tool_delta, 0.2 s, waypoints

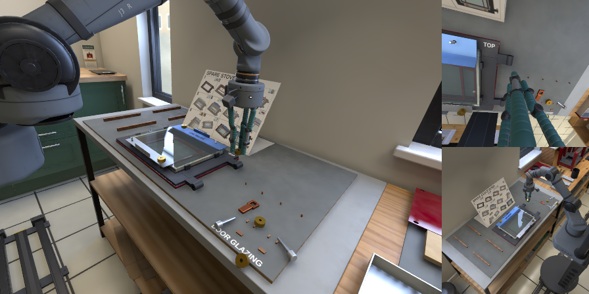R 76 282 601, 0 100 0, 99 0 16, 23. Base. Camera 385, 3 43 90, 100 -7 0

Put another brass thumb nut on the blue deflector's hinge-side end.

R543487500500500467477 B500500500
